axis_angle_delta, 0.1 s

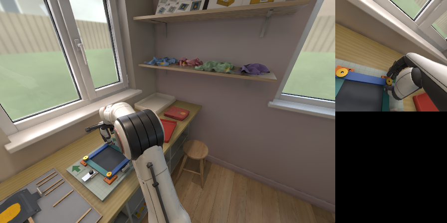R 755 -60 865, 0 1 -100, 100 -6 -1, 31, tips 22 41 177, 33 92 178, 9 93 178, -14 57 94, -30 56 84. Base. Camera 9 94 1452, 64 -59 -49, -68 -73 0

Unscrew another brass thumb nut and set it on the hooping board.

position: 0.1 0.1 0.1; rotation: -0.03 -0.03 -1.00 10.3; thumb: 0.0 0.0 0.0; ring: 0.0 0.0 0.0; little: 0.0 0.0 0.0
base: 0.0 0.0 0.0
